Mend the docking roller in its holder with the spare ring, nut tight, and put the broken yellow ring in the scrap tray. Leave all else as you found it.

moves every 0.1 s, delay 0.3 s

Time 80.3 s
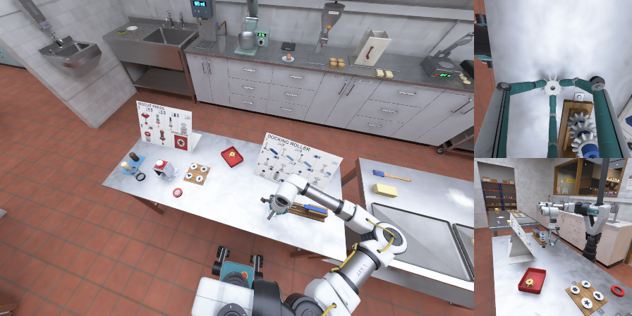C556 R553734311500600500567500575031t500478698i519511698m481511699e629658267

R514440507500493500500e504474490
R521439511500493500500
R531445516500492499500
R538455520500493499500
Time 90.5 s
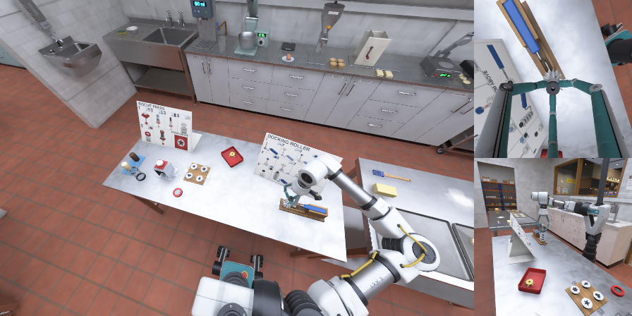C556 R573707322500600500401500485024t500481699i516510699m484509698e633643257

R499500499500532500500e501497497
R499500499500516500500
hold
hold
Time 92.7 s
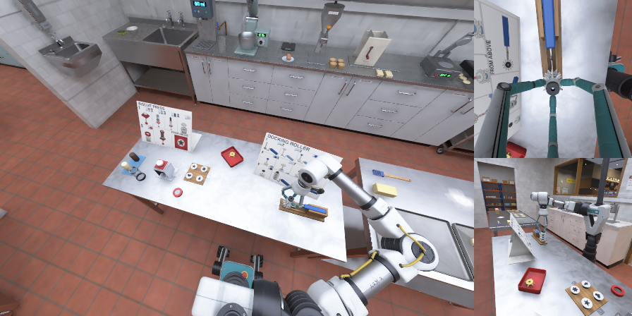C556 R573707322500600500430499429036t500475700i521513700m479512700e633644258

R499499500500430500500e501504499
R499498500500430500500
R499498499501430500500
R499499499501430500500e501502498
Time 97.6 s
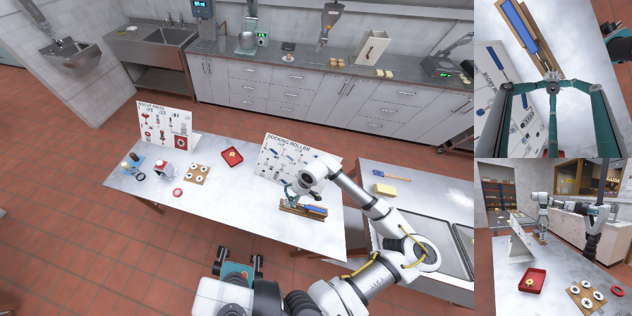C556 R573707322500600500401500488024t500481699i516509699m484509699e633643257

R498498499500532500500e501497497
hold
hold
hold
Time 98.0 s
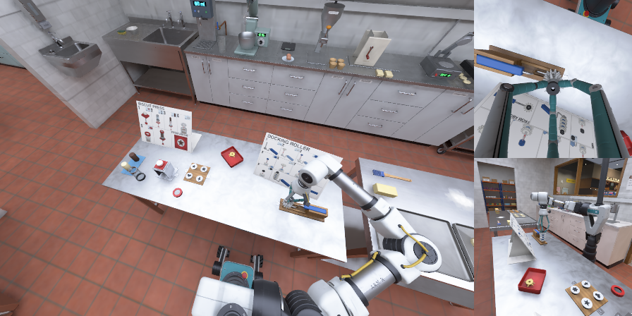C556 R573707322500600500416500554025t500481699i516510699m484509699e633642257

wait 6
R498498500500499500500t500503499i495498498m505497498
R498498500500496500500t500501500i500500501m500500501
R498498499500485500500t500499500i501501500m499501500
R499498499500470500500t500499500i501501500m499501500
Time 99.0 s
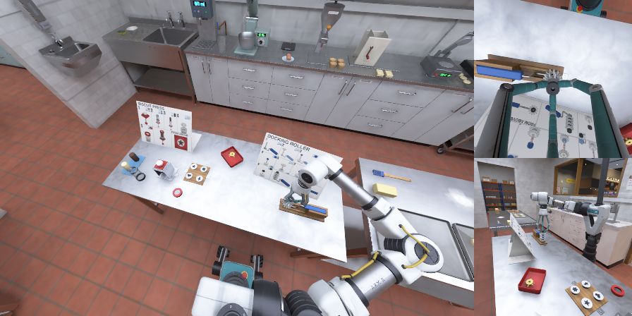C556 R573707322499600500420500560025t500481699i516510699m484509699e633641257

R499498499500453500500t500498499i502501499m499501499
R499499500500441500500t500498500i503502500m498502500
R499499499501434500500t500496500i504502500m497502500e501502498
R499499499501432500500t500497500m497502500
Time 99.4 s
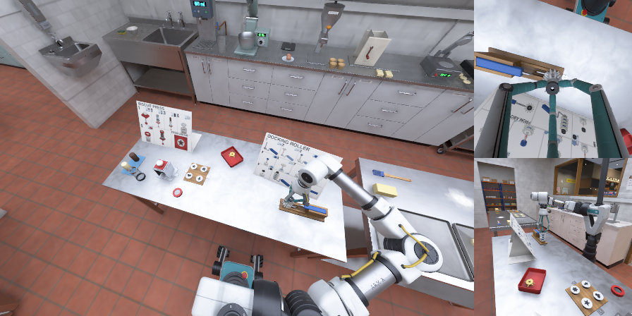C556 R573706322499600500412499547028t500479699i517510700m482510700e633642257

R499498499501431500500t500498500
R499499499500430499500
R499499499500430499500
R498499499500430500500
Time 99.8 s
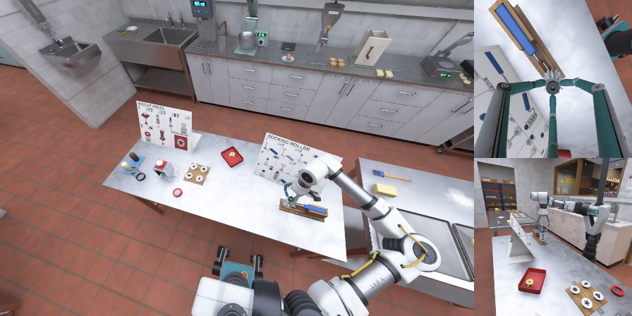C556 R573706322499600500403499475036t500475699i521513699m479512700e633643257

R498498499500430500500e501503499
R499499499500430500500
R499499499500430500500
R499499499500430500500
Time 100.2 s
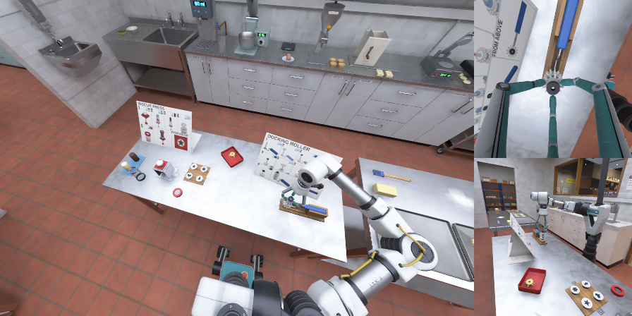C556 R573706322500600499454499411037t500475699i521513699m478512699e633644258

R499499499501430500500e502504497
R499498500501430501500
R499499499500430500500
R499499499500430500500e501502498
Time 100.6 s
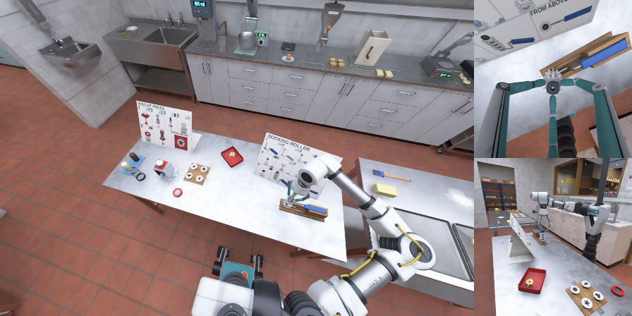C556 R573707322500600499535499406037t500475699i521513699m478512699e633646258

R498499499500430500500
R498498499500430500500
R499499499500430500500
R499499500500430500500
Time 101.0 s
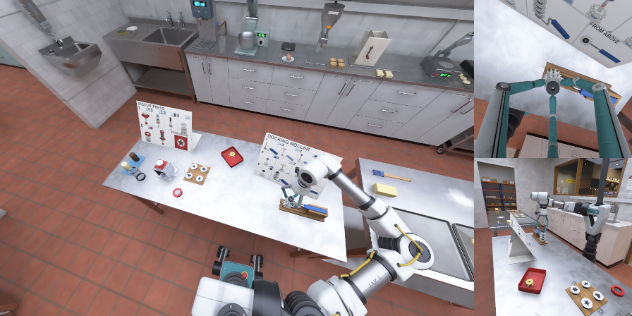C556 R573707322500600500593500463037t500475699i521513699m478512699e633647258

R499499499500430500500e502502497
R499498499500432500500
R499498499500440500500
R499499499500451500500
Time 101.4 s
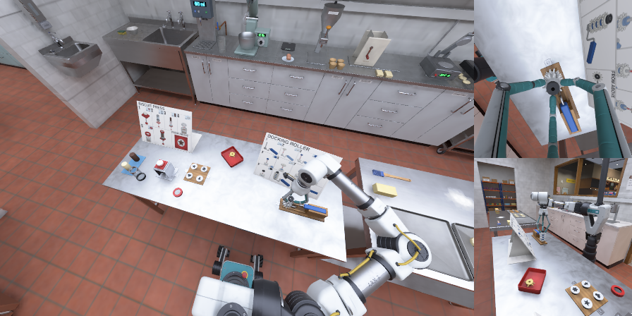C556 R573707322500600500589500545037t500475699i521513699m478512699e633648259

R499499500500469500500
R498499500500484500500
hold
hold
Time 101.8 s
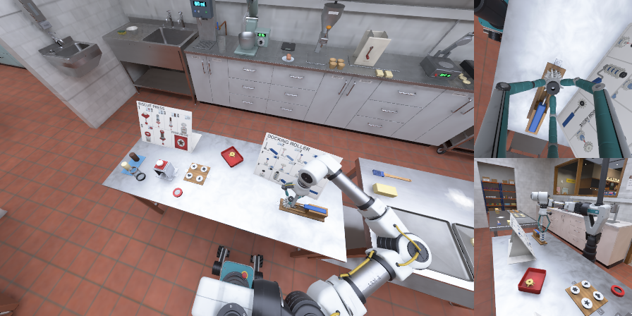C556 R573707322500600500536500593037t500475699i521513699m478512699e633648259

R499499499
hold
hold
hold
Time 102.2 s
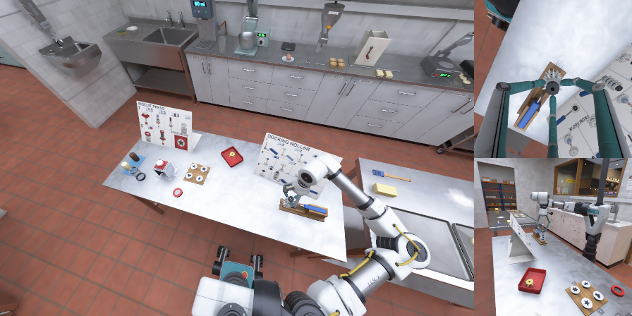C556 R573707322500600500523500597037t500475699i521513699m478512699e633649259

R499499499
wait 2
R499499499500501500500t500505500i495497500m505498500
R499499499500502500500t500510500i491495500m509495500
Rt500503500i495497499m505497499
R499499499500503500500i500499500m501499500
R499499499500514500500t500503499i495497498m505497498
R499499499500529500500t500509498i489494497m510494497
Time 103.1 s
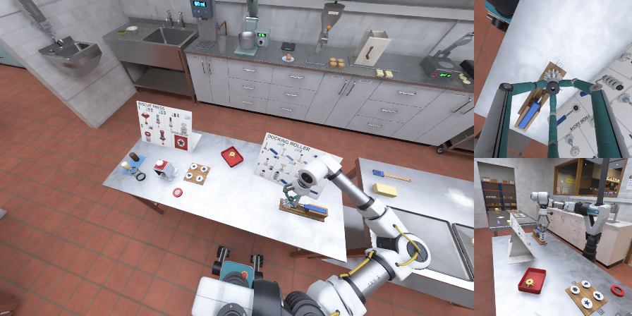C556 R573707322500600500524500597027t500480700i517510700m483510700e633649259

R499499499500546500500t500512497i484492495m514491495e501497497
R499499499500559500500
R499498499500566499500
R499499499500569499500
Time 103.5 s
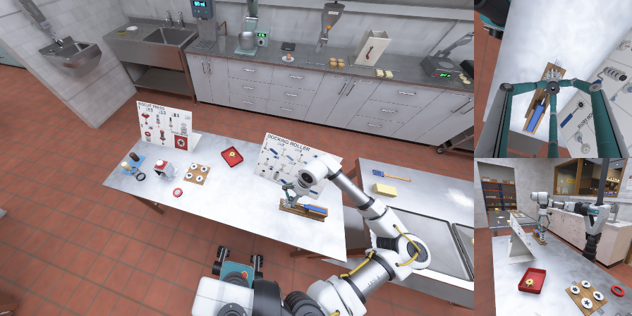C556 R573707322500600500544500590025t500481699i517509699m484510699e633649258

R498499499500570499500e501497498
R498499499500570500500
R499498499500570500500
R499498500500570500500
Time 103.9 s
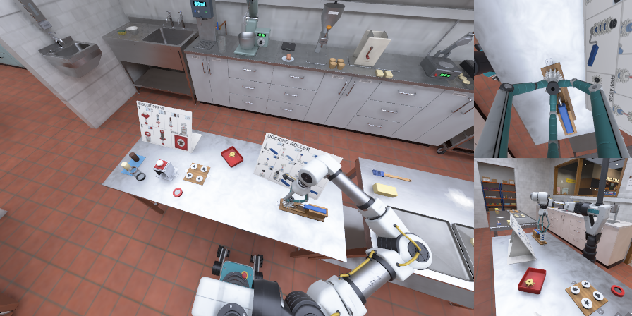C556 R573707322500600500594500533025t500481699i516509699m484509699e633648258

R499499500500570500500e501497497
R499499499500570499500
R499499499500570499500
R498499499500570499500
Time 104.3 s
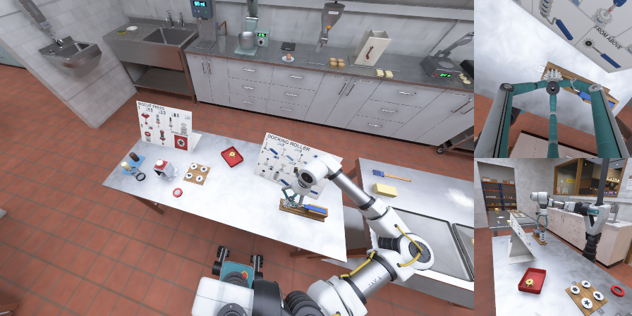C556 R573707322500600499588500452025t500481699i516509699m484509699e633647258

R499499499500570500500e501498497
R499498499500570500500
R499498499500570500500
R499499499500570499500
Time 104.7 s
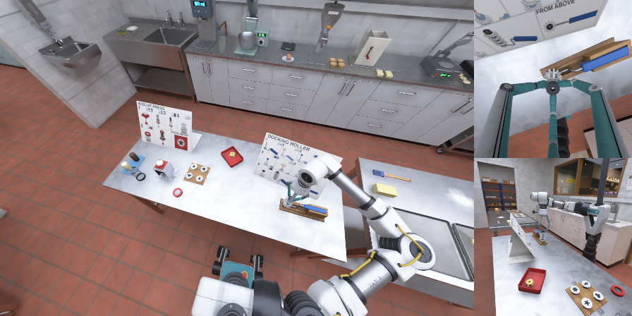C556 R573707322500600499523499403025t500481699i516509699m484509699e633646258

R498499499500570499500e501495497
R498499499500570500500
R499498499500570500500t500508497i488494496m512493496
R499499499500570500500t500510497i486493495m513493495
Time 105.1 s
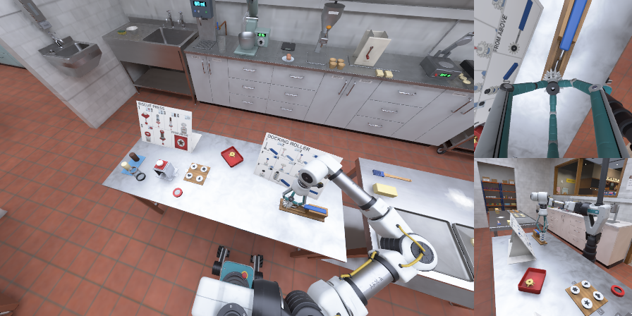C556 R573707322500600500443500418024t500481699i516509699m484509699e633645257

R499499499500571500500m514492495
R498499499500569500500e501497497
R499498499500561500500
R498498499500549500500
